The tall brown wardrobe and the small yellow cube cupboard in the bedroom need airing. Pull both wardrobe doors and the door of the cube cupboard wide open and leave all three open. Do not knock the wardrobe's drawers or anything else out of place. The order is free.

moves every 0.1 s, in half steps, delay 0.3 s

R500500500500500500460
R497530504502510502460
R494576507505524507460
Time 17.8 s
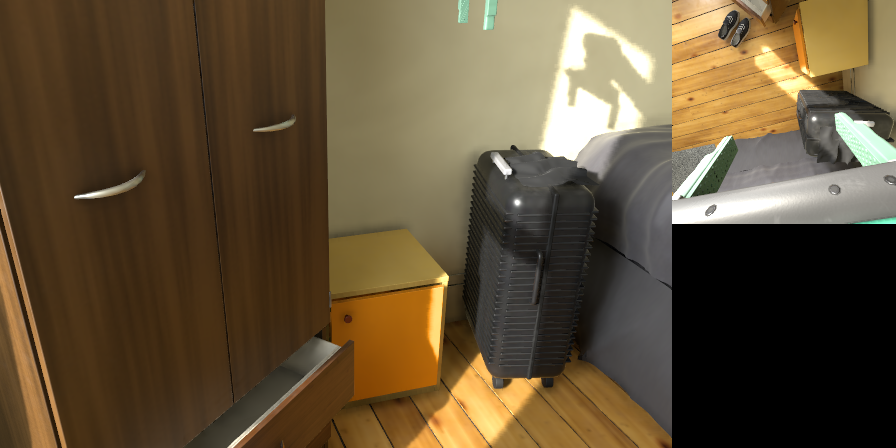C525 R577546608500600500474500596110e576500523

R492606511506534509473e495554495
R492612511506538511500
R491614513506538511500
R493614513506538511500
R493612515505538513500e502556500
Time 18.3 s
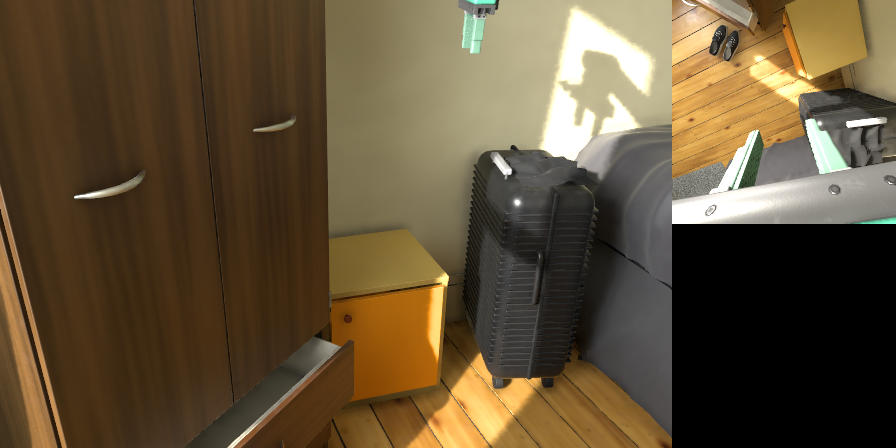C525 R575566610494600504495496600049e575510522

R493614515505538515500e502546498
R494614517505536515500e504548503
R494614517505536515500e505554505
R496612520505536517500e506552509
R496610518505536517500e507550514
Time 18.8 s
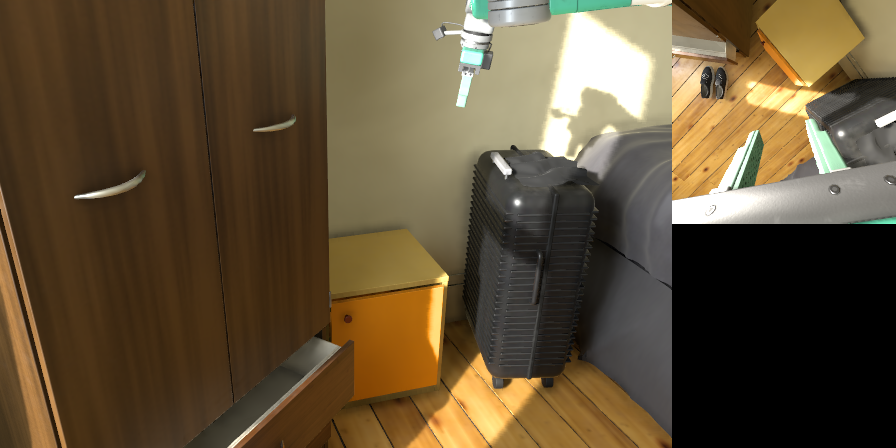C525 R573596614486598511530494595049e575525522

R500612520505536517500e509550516
R500612520502534519500e511552525
R502610521502534521500e512552529
R504612521501536523500e516556534
R504610519500534522500e519558535
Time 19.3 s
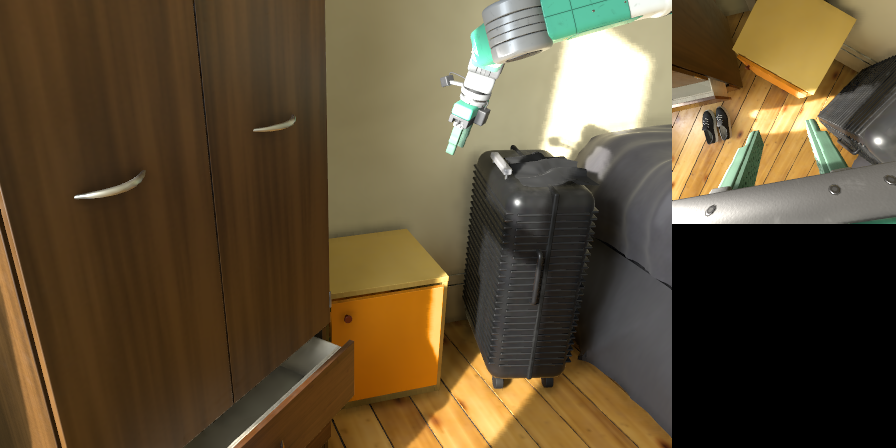C525 R573629620475595521562499578049e577539527

R504608519500534520500e523558537
R506608520500534520500e527558538
R509612518500534522500e533562539
R509610516500534522500e537564538
R509610514500534520500e543566537
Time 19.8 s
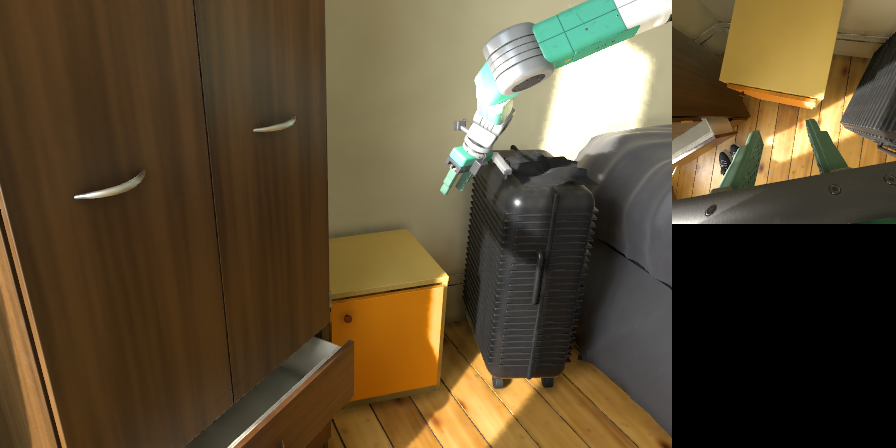C525 R574659625466589530583513555049e583554537

R507608514500534518500e553572531
R508612512500536518500e571586521
R507584506501526515500
R504540499500512508500
hold
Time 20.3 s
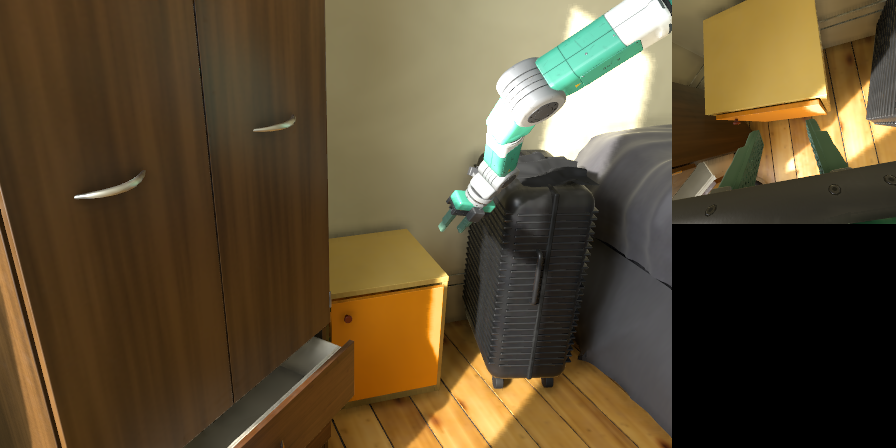C525 R576685629462583540592527529049e596573546

R496498501
hold
B503500500
B513500500
B526500499
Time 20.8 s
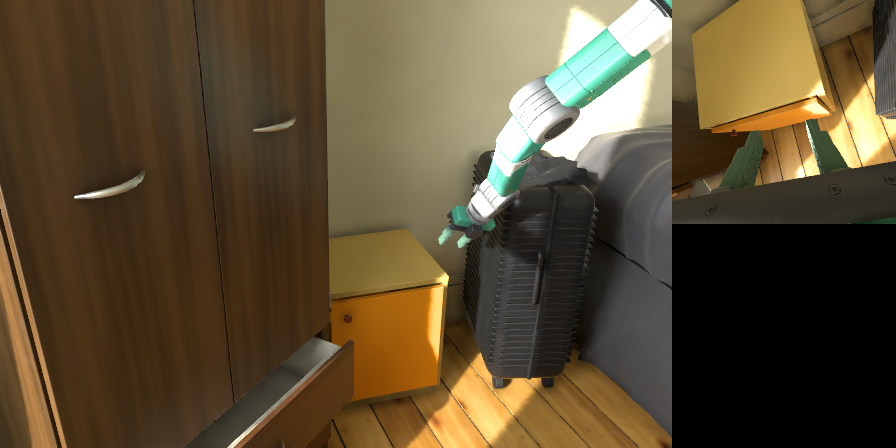C525 R577690629462582543592530525049e600577547

B538500499
B547500499
B555499499
B561499499
B563500499
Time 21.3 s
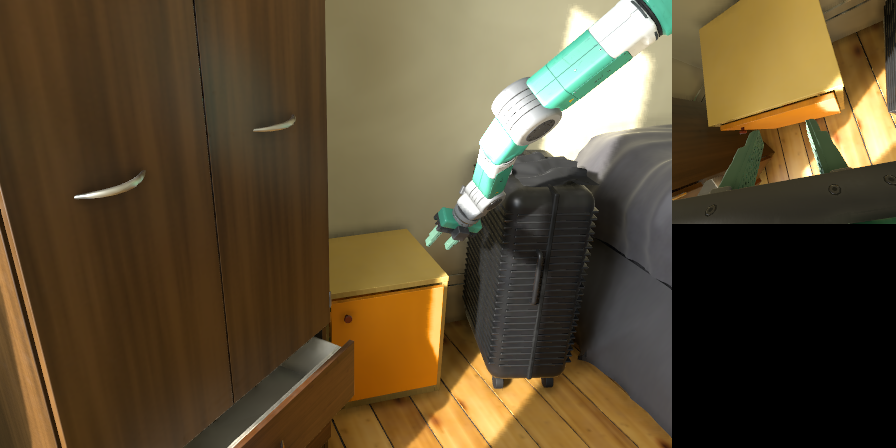C525 R562690625462582543592531524049e585577543

B563500499
B561500499
B555500499
B546500499
B536500499
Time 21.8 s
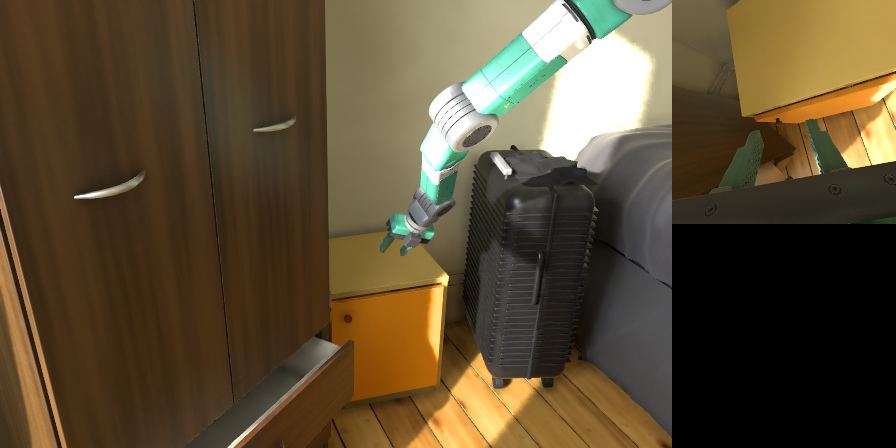C525 R529690617462582543592531524049e552577534

B522500500
hold
hold
hold
hold
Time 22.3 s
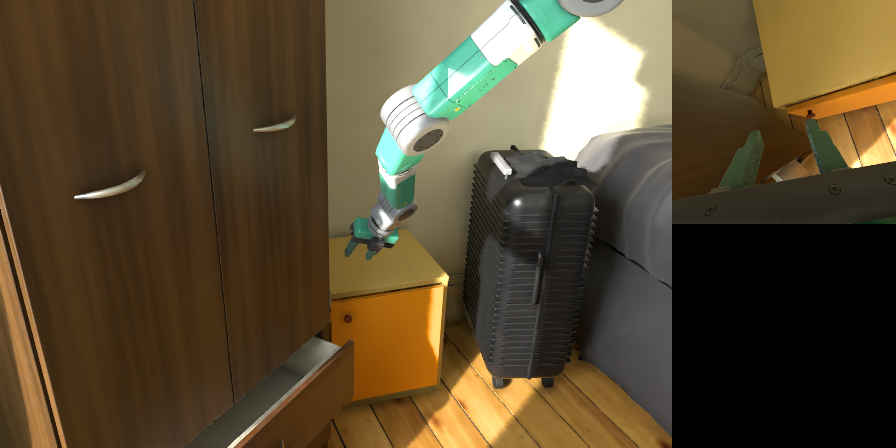C525 R513690613462582543592530524049e536577530

hold
hold
hold
hold
R500504500
R500512500e500512500
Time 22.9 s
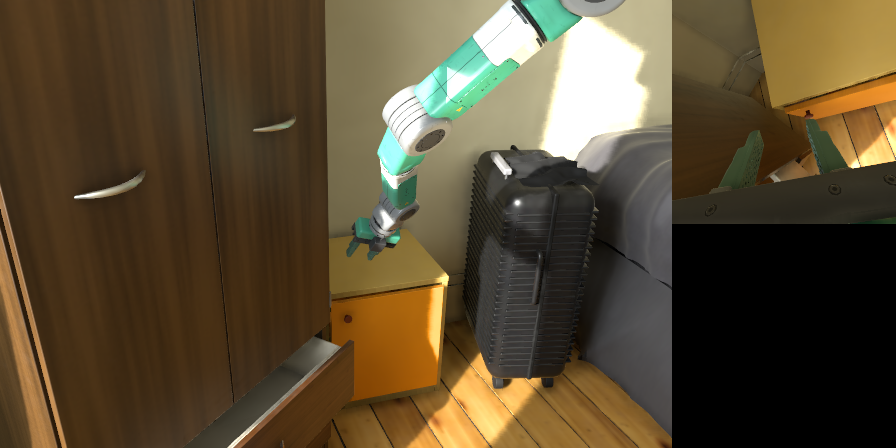C525 R514690613462582543592530524049e537577530

R500524500e498524500
R500534500e498536498
R500544500e502544500
R502554500e507550504
R502552500e507548504
R500546500e504544501
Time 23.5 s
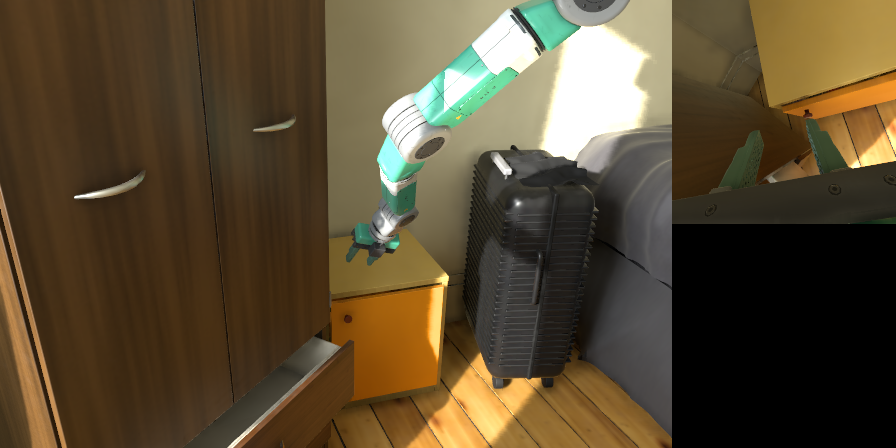C525 R514696613462582543592530524049e537584530

R500542500e500542500
R500542500e498542500
R500542500e498542500
R500542500e500542500
R500540500e498540498
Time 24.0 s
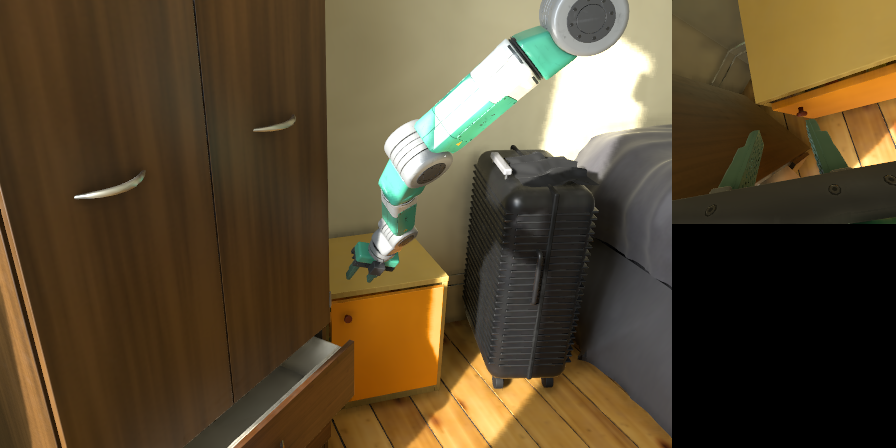C525 R514709613462582543592530524049e538597531

R502542500e500544500
R500542500e500542500
R500540500e500540500
R500540500e500540500
R500540500e500540500
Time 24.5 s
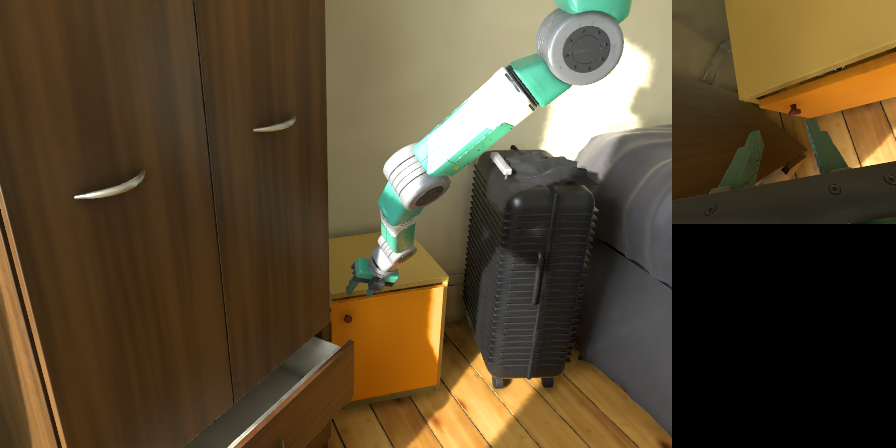C525 R514722613462582543592530524049e538608531

R500540500e498540500
R500538500e496540497
R500534500e493538494
R500522500e491526494
R498510500
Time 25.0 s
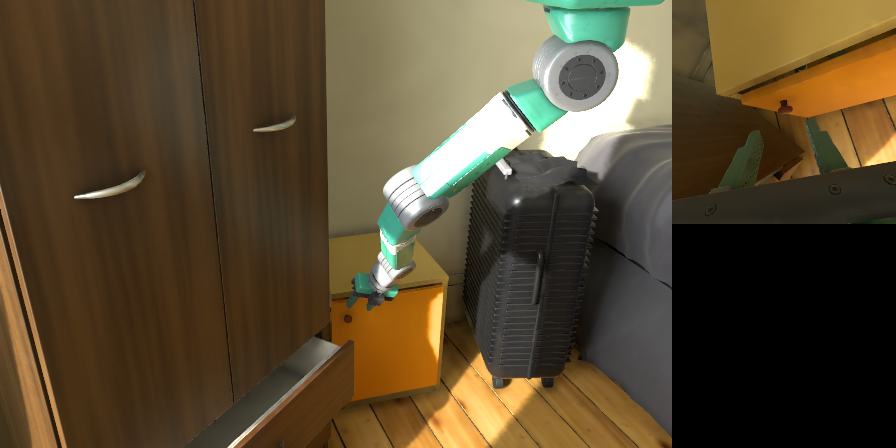C525 R514732613462582543592530524049e538619531

hold
hold
hold
hold
R482526517
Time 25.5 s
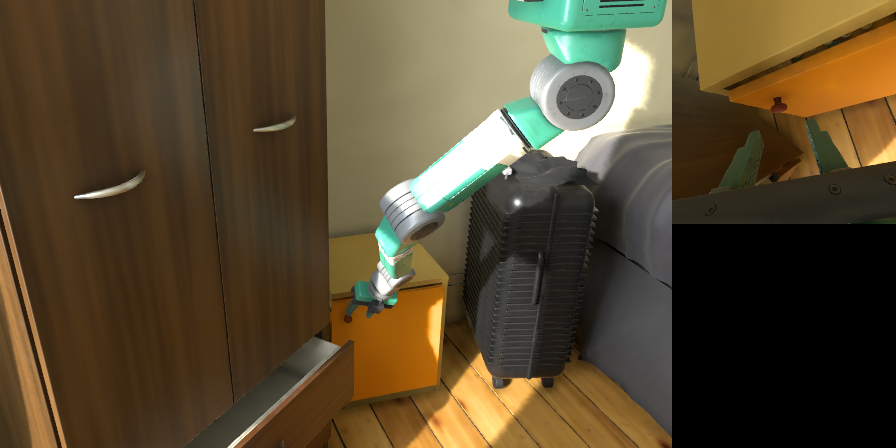C525 R514735613462582543592530524049e537622530

R467550534498498500500
R470554539
R480542527
R488526508
R496510501
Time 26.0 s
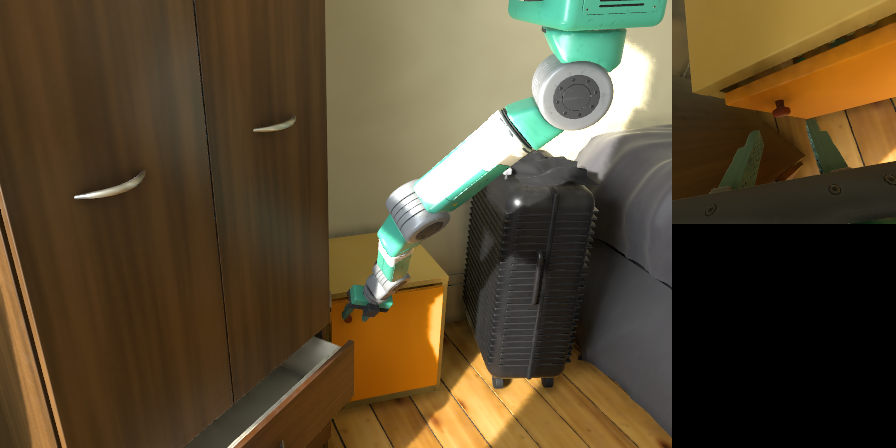C525 R509742617462582542592530524049e545626542

hold
hold
hold
hold
hold
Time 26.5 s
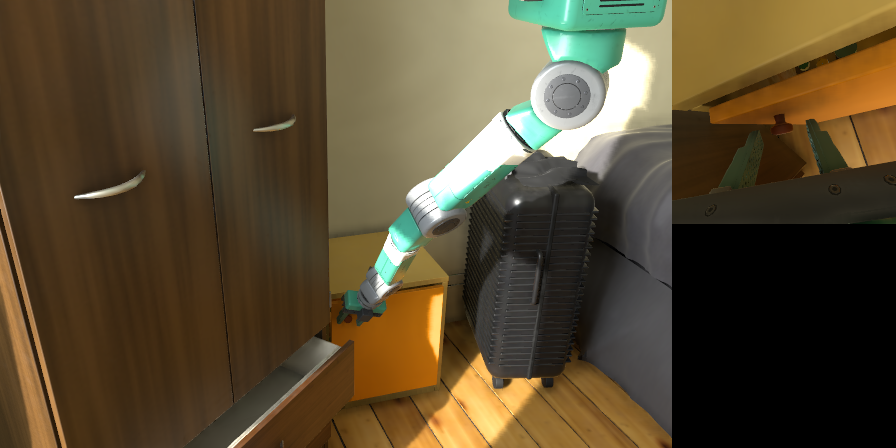C525 R507746620462582542592531524049e551628548

R502502500
hold
R502500500
hold
hold
R500500500500500500460
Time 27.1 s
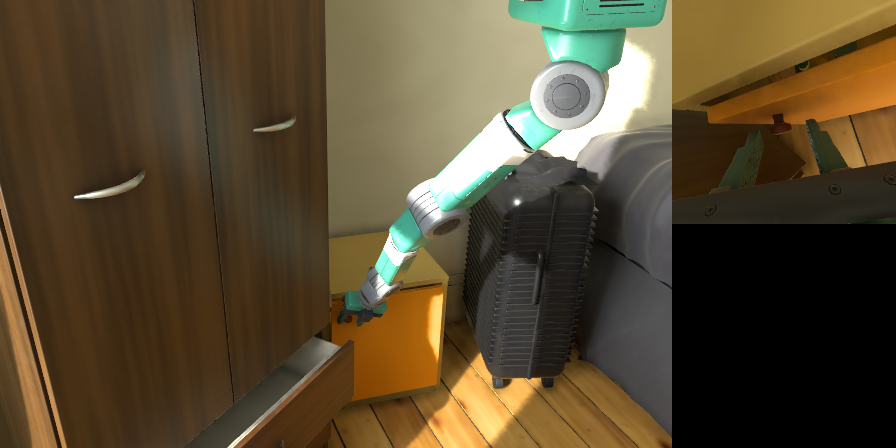C525 R508747620462582542592530524049e552628548

R500500500500500500460
R500500500500500500460
hold
R500500500500500500460
R502502500500500498475
hold
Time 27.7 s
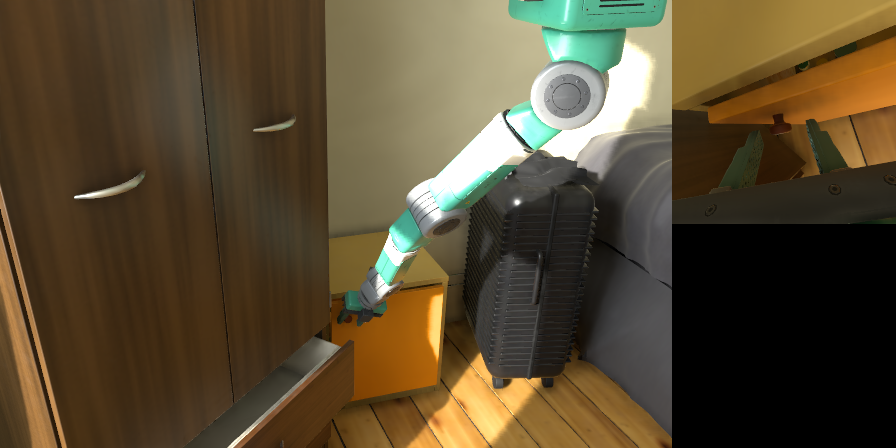C525 R508746620462582542592531524035e551628548

hold
R506502493500496500500
R513502478498490500500
R521502457496482497500
R528502440496474497500e475502442
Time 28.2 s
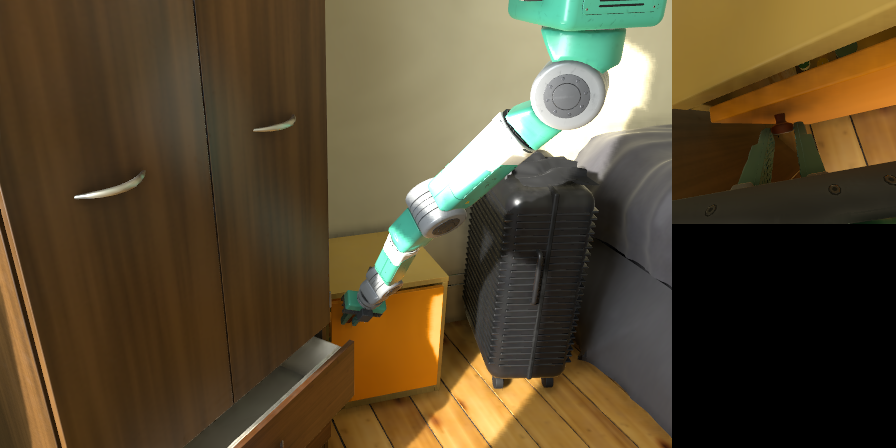C525 R507746619461582542592531525024e551628547

R539502430495468495500e480504437
R546502424493466494500e490510437
R552502425493464493500e502512439
R556502426495464493500e509514445
R561504429495464493500e516516450
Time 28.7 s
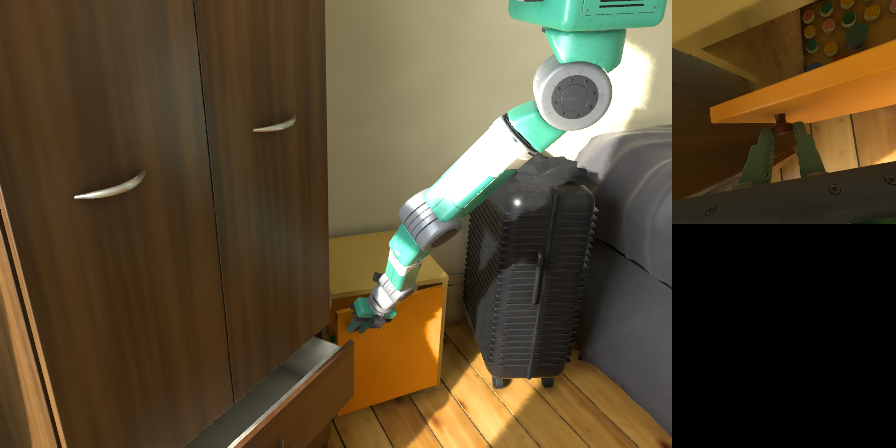C525 R514746605453583530584531544024e547631532

R565504432493464493500e521518457
R568504436493462493500e526520462
R574504439495462493500e531520468
R577504444496462491500e534520474
R580504449496462491500
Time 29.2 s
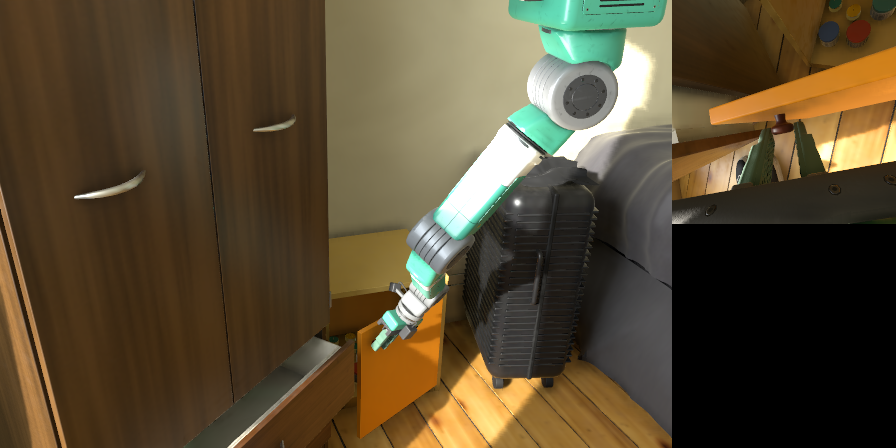C525 R530746586449586510565531569024e552636519

R581504453496464491500
R586504456495464493500
R588506461495462493500
R588506467496462491500
R591506474496462491500
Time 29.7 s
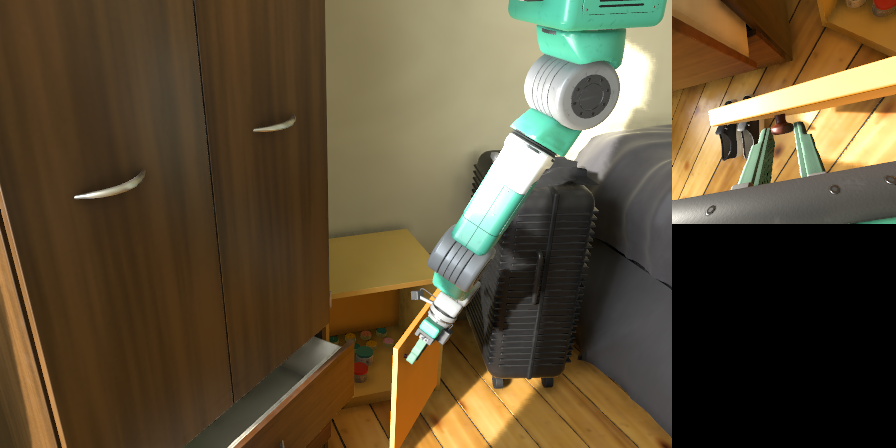C525 R552746574454588490539530587024e563641513

R592506478498464491500
R595506485498464491500
R596506489498462491500
R597506495498462491500e540510526
R592506500500464492500e537508530
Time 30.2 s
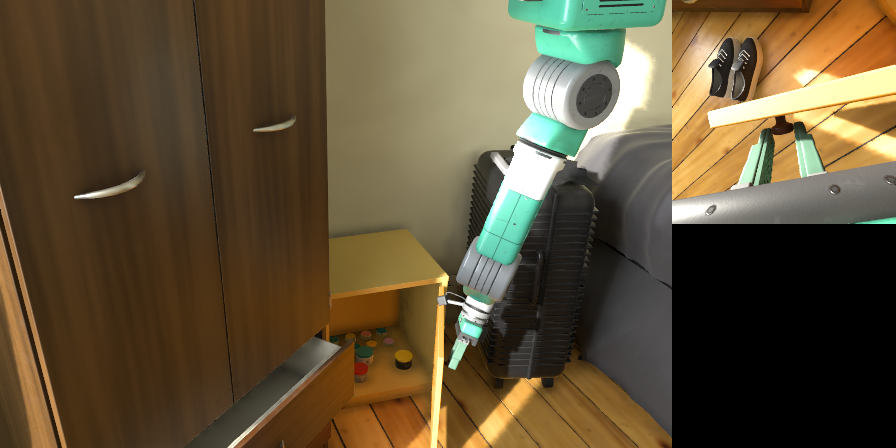C525 R576746569465590475508529595024e576646514

R583506503500468492500e537506528
R575506505499472494500e540506522
R555506501499480496500
R528506491
hold
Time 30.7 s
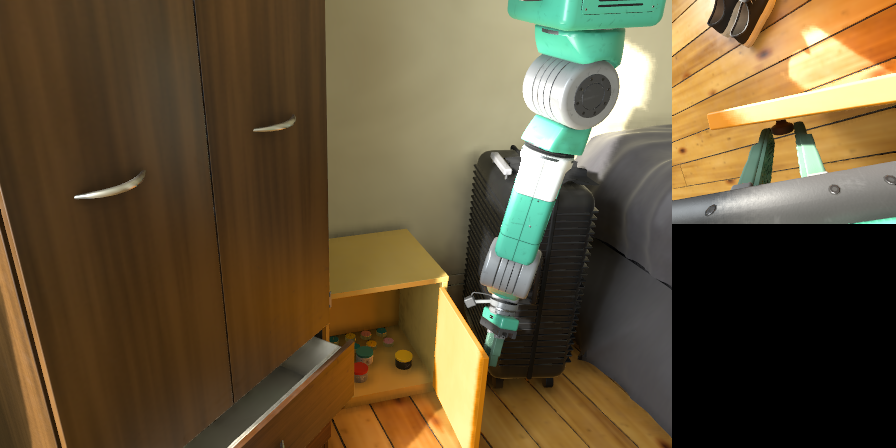C525 R600746573481592466475529592024e588649521

hold
hold
R507506485498500498526
hold
R502504492498500498500
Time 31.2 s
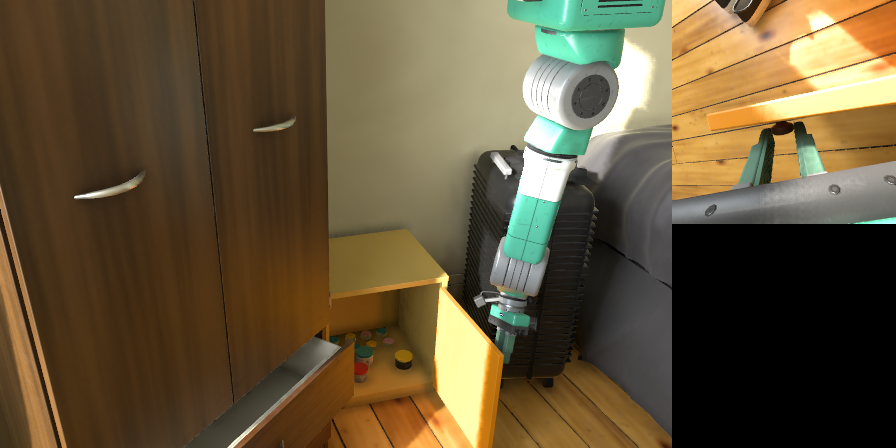C525 R603746574482592465472529591024e590649522

R497500504
R503474505
R512430502
R505400503e428486492
R493390503500500498500e417482495
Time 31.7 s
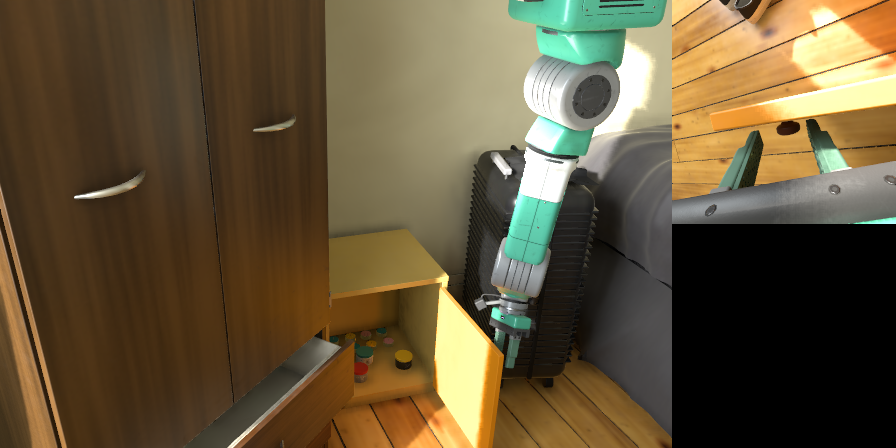C525 R604746572484592464472530591050e589649521

R469398504503498495500e419478486
R441416498507494487500
R418434493509492484500
R402442490511492484500
R398448489511490486500
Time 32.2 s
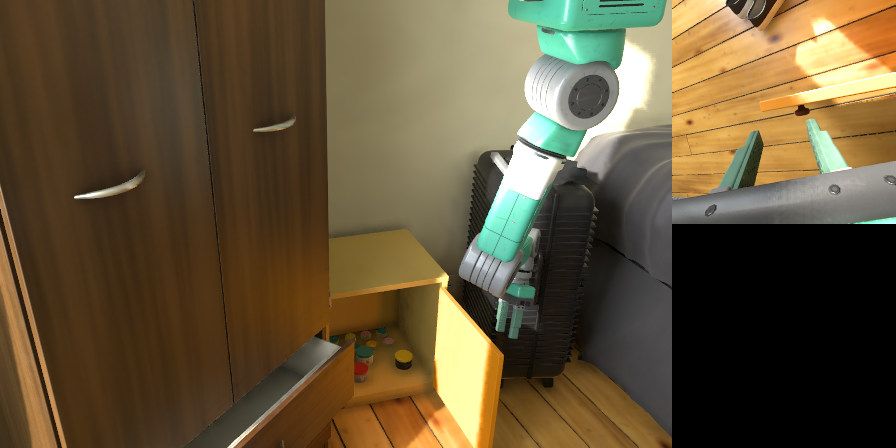C525 R602721573487594467472528592050e568644516

R403448486513490488500
R402446482514490491500
R402446478513490495500
R405444477513490497500
R407442475515490497500e474454429
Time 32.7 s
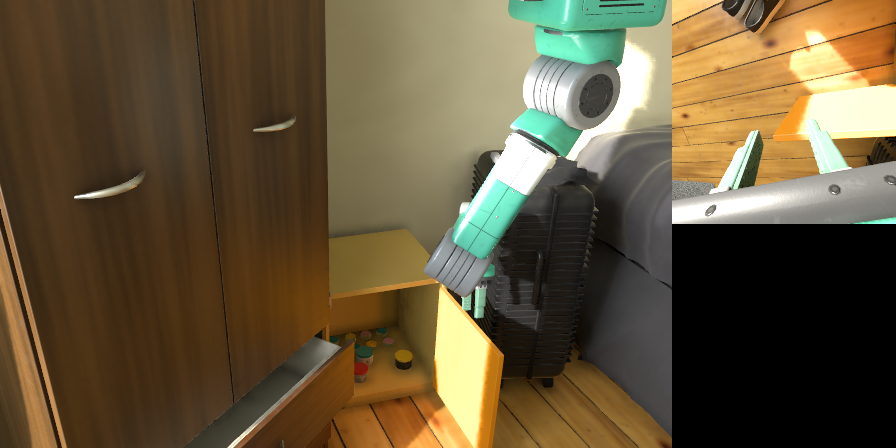C525 R577706571501598478468521592050e552633499

R406442469516490499500e480452427
R408440463516488501500e491452425
R412440462518488504500e501456427
R414438460517488506500e519466428
R415438456517488508500e530472431
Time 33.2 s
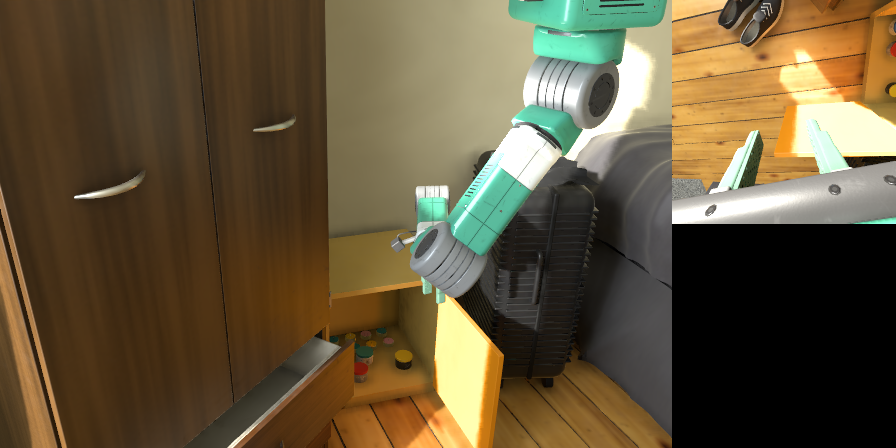C525 R551690563505600492460509591050e546621480

R418438453518488510500e532468431
R418436451520486514500e534464431
R421436447520486514500
R424434444519486516500
R426436442519486516500
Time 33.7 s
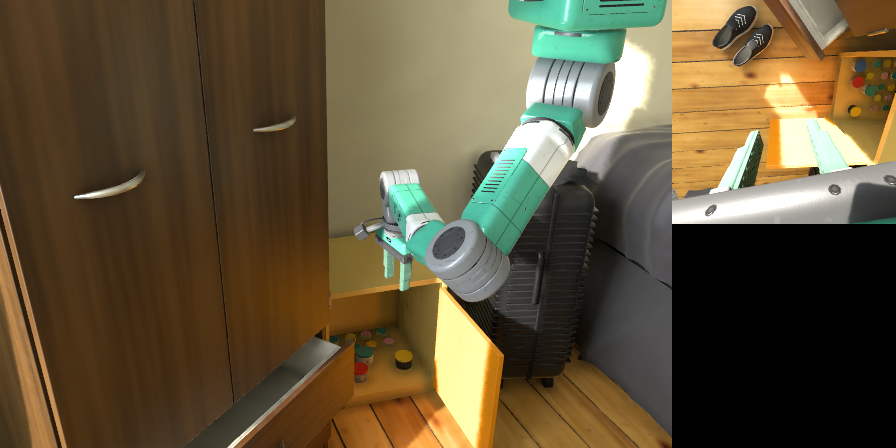C525 R529673552499600509450491586050e553612461

R426434440521486519500
R425434436522486521500e561474453
R428432434522486523500
R430432433522486523500
R432434431522486523500
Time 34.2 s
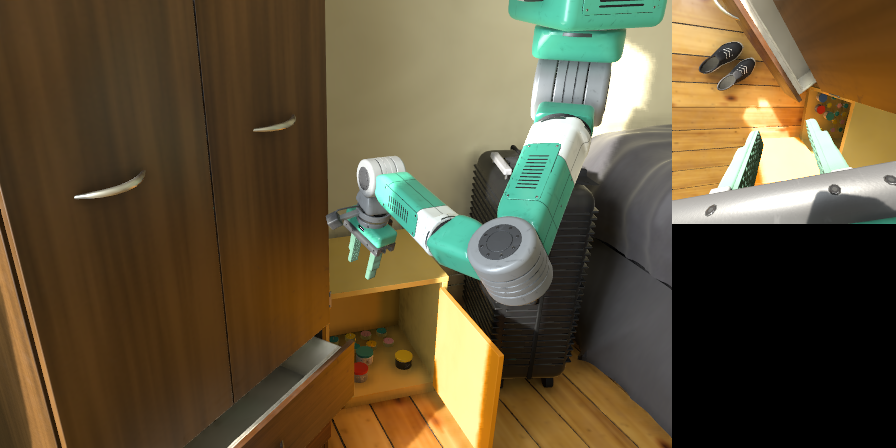C525 R509656537481595526443468576050e567605447

R433432429523486525500e561498480
R433432427523484527500e556500485
R436432426523484527500
R436432426523486527500
R436432422523486529500
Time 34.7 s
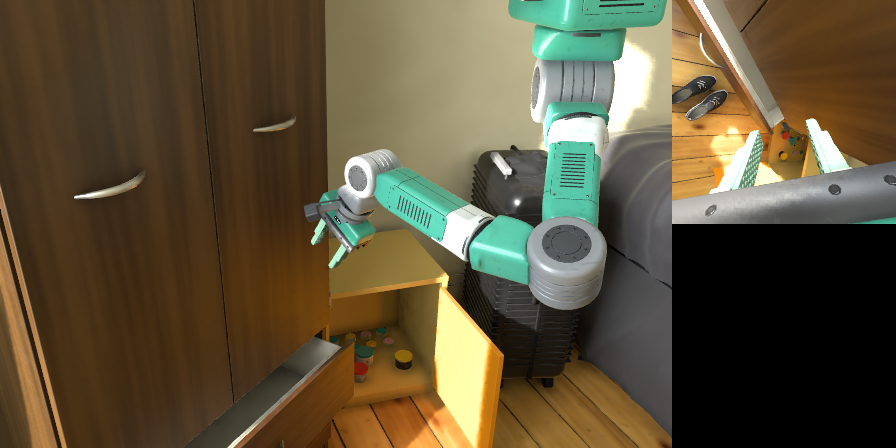C525 R490637518458581541444442559050e583603440

R436432422523484529500
R438434422523484529500e521518508
R438434422522484531500e512518511
R437434418522482531500e503520513
R437436418520482531500
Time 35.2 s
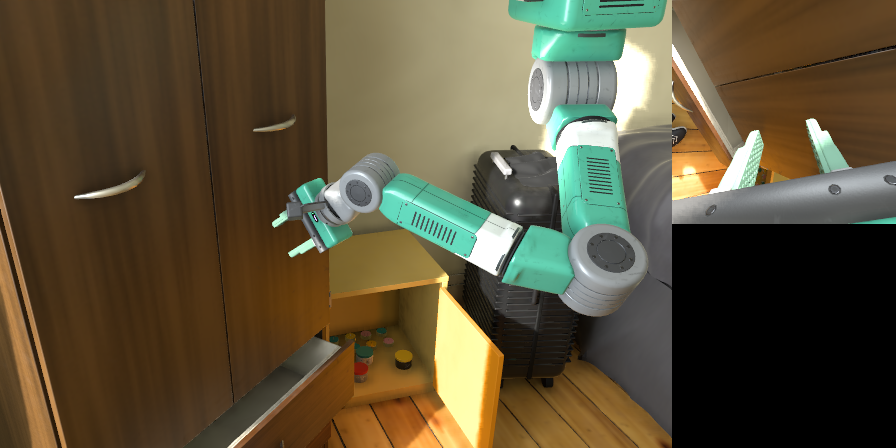C525 R473619498434558548455419537050e591606441

R435436419520482531500
R433438419520482533500
R432440421518482532500e466516518
R430442421516480532500e458510516
R429442418514478531500e449510518
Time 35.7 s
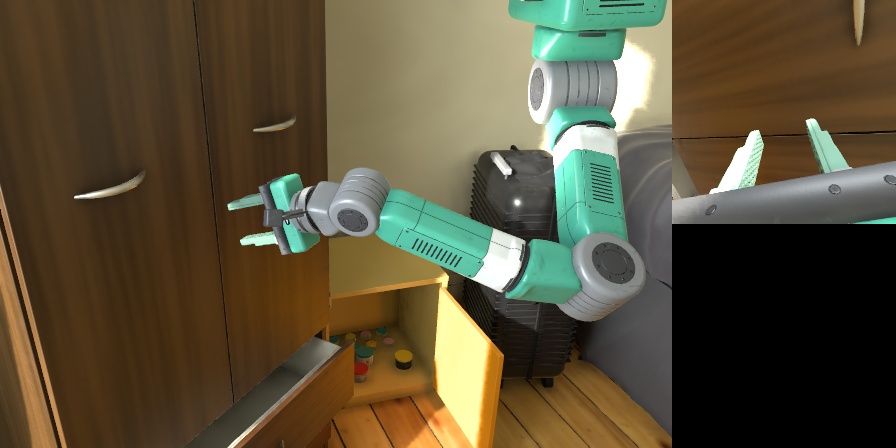C525 R457601476415528545476404515050e588611445

R443456437511482525500e456508518
R471480472
hold
hold
hold
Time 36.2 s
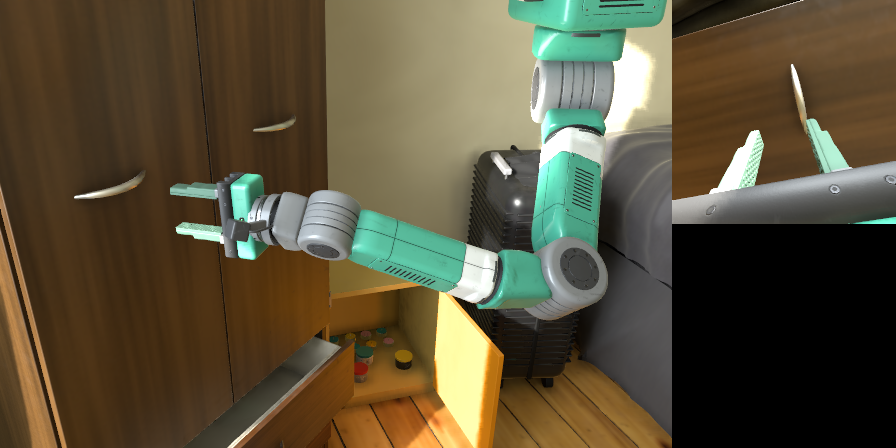C525 R440587457405500532500400500050e578613448

hold
hold
R497500504
hold
hold
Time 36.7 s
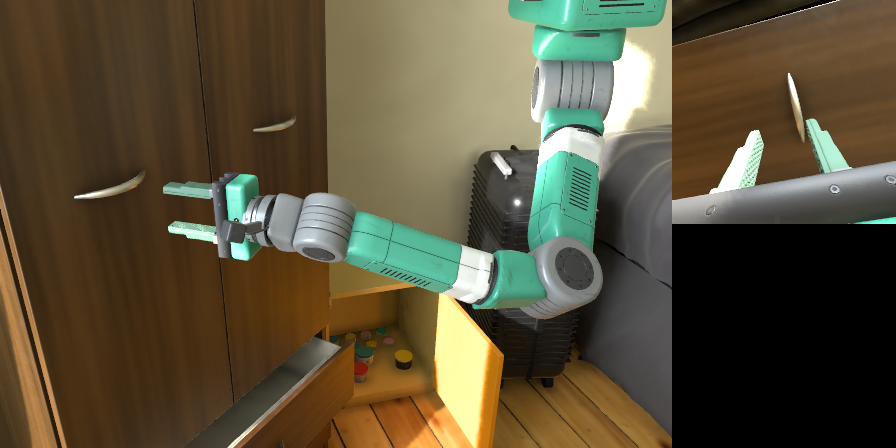C525 R440587457405500532500400500050e578613448

hold
R464488515
R431478529
R418474532
R429480528
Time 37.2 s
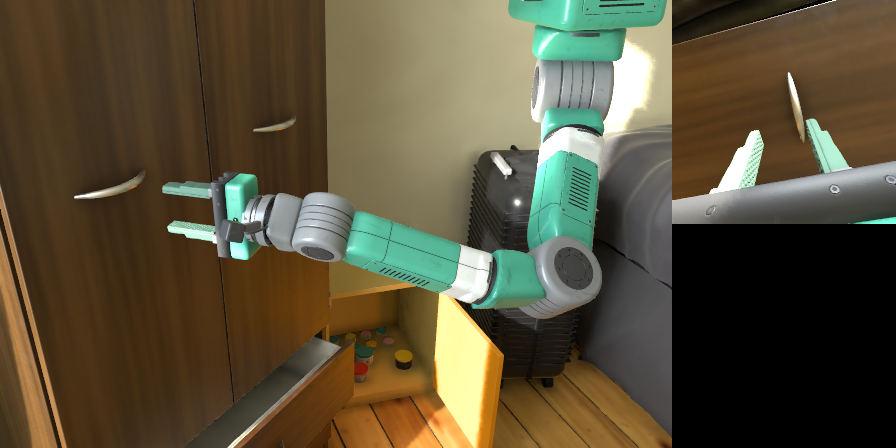C525 R435586459405500532500400500050e575612448

R442490523500500500500e445472509
R452496517e457480510
R472498509e474490507
R491502502e491496502
hold
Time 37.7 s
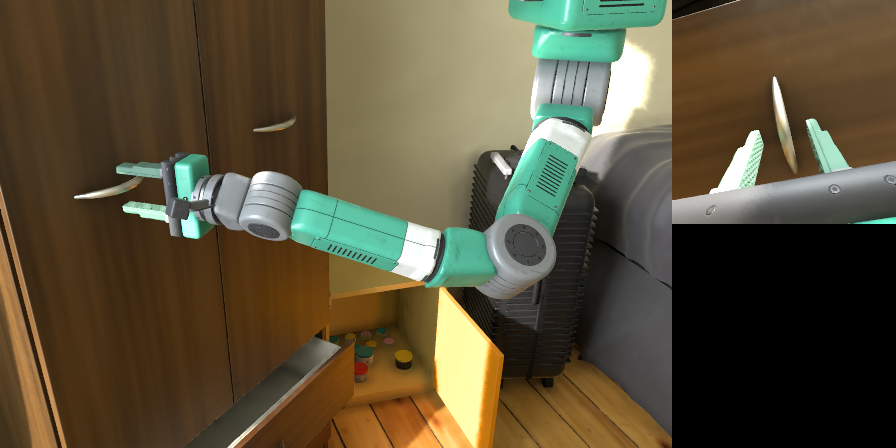C525 R420582466406500533500400500050e559604450

hold
hold
hold
hold
R500500498
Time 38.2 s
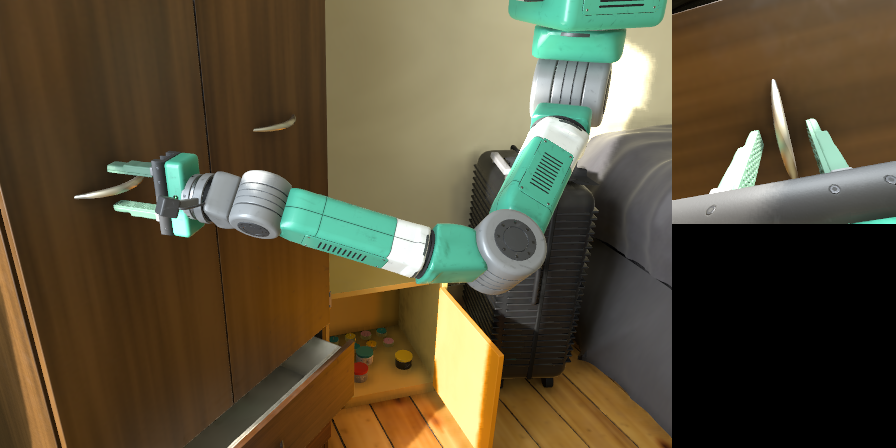C525 R419582466405500532500400500050e558603451

hold
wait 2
R500500500500500500460
R500500500500500500460
R500500500500500500465
hold
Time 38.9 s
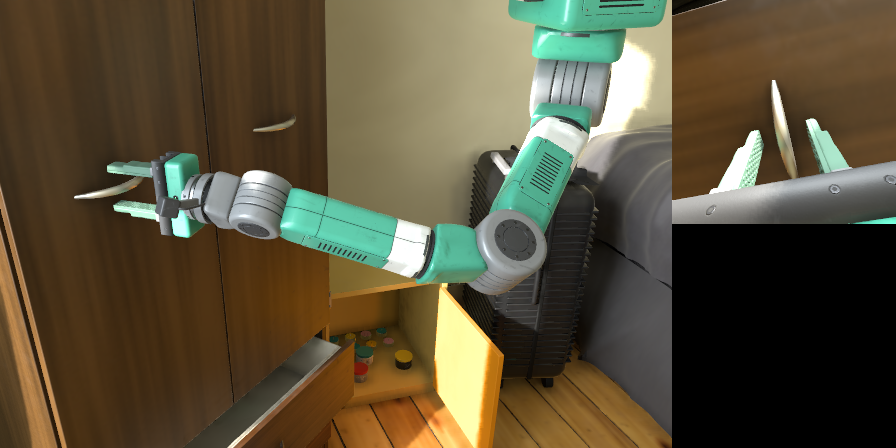C525 R419582466405500532500400500035e558603451

hold
hold
R505500495500502500500
R515500485500506500500
R527500469500512500500
R538502453500516500500
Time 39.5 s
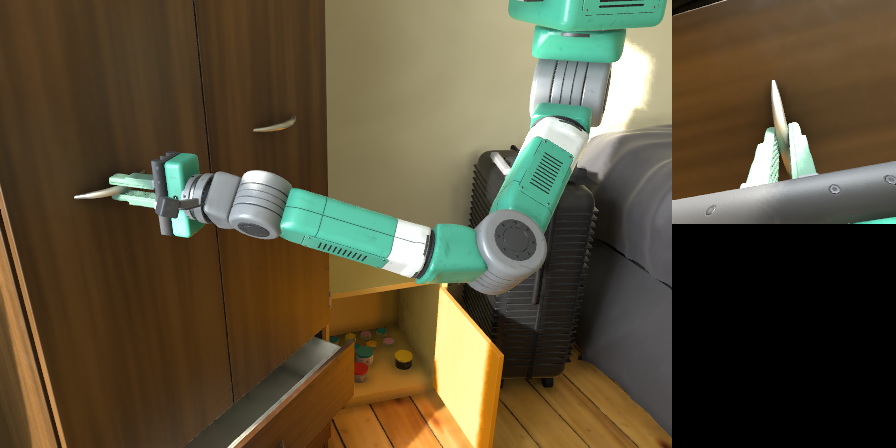C525 R419582465406500534500400500013e558604451

R541502437500518500500
R538502432500518500500
R528502430500518500500
R520502433500520500500
R513502435500518500500
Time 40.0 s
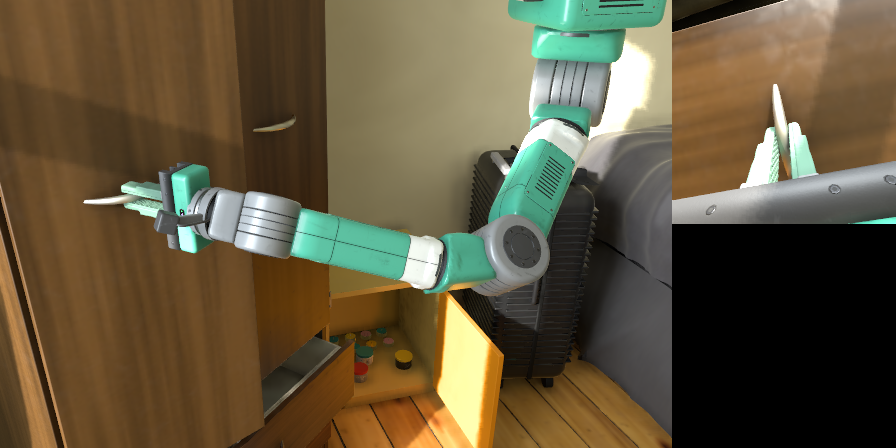C525 R428582454413500549500400500013e559604450

R508502442498512498500
R502502458498508500500
hold
hold
hold
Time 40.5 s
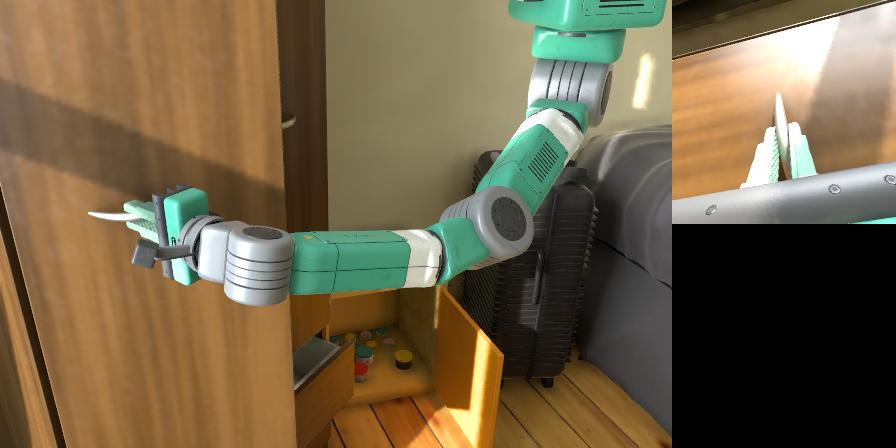C525 R432582438423500564500400500013e550590449

hold
R498500498500500500537
hold
R498500500
hold
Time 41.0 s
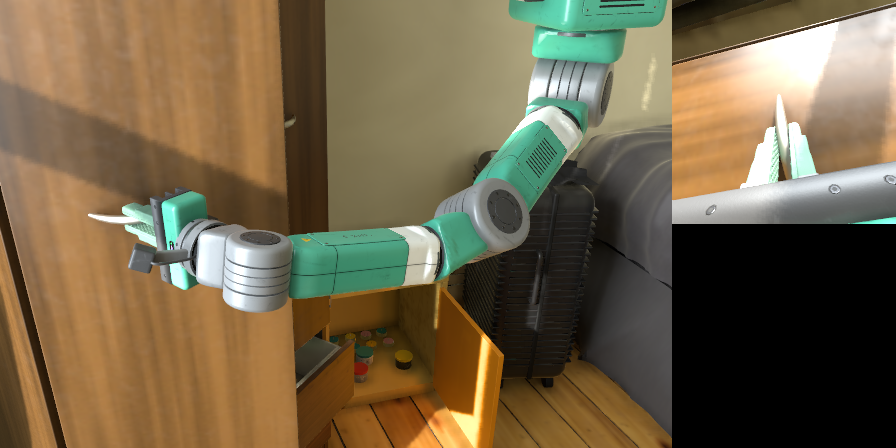C525 R432582439422500563500400500032e550590449

R513500495
R545500481500498500500e549524479
R569502473500492500500e581548474
R573504482500484500500e596566479
R572502498502478500500
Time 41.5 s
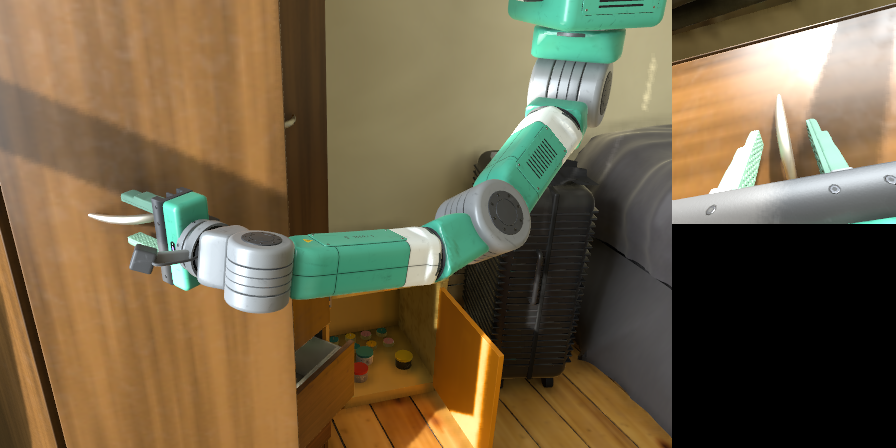C525 R437582436421500562500400500050e554592447

R574500509502476500500
R583500513500472500500
R591500516500470500500
R596500520500468500500e613564535
R602498521500466502500e611560545
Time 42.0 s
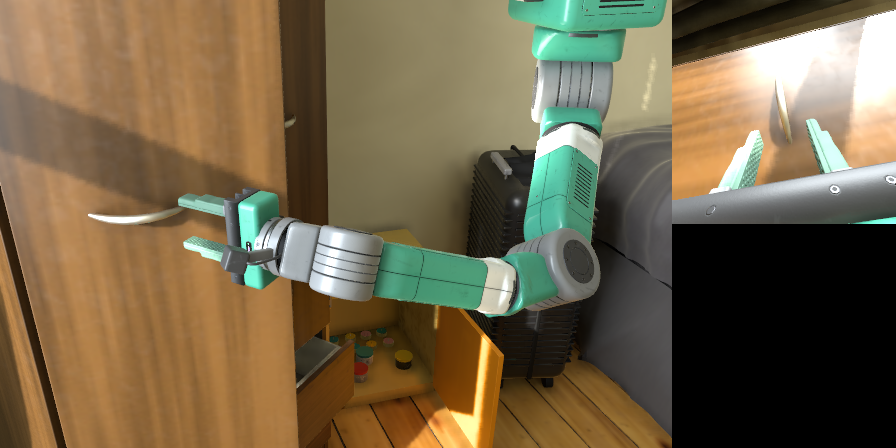C525 R458583436409501542499400500050e581612446

R601500527500466502500
R592500541500466500500
R572500556500468500500
R550500567500470500500
R528500573500472498500
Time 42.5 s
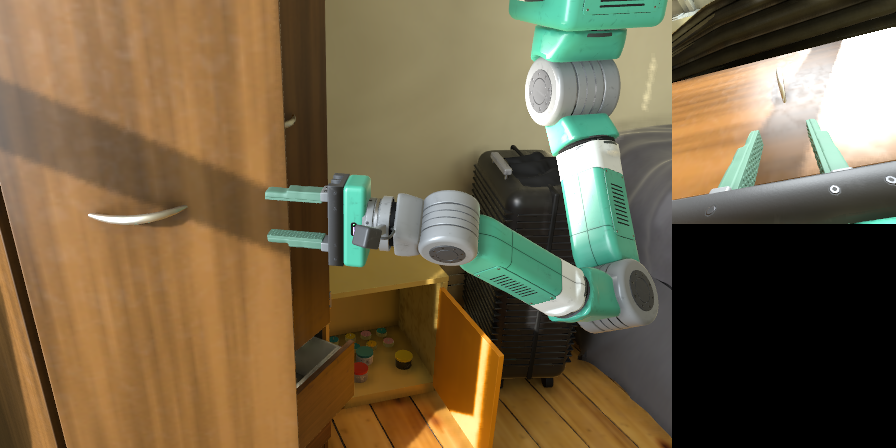C525 R484582444401500511500400500050e608630461

R504500572500474498500
R479502561500476498500
R460504545500478498500
R444504523500480498500
R431504496500484500500e462484458
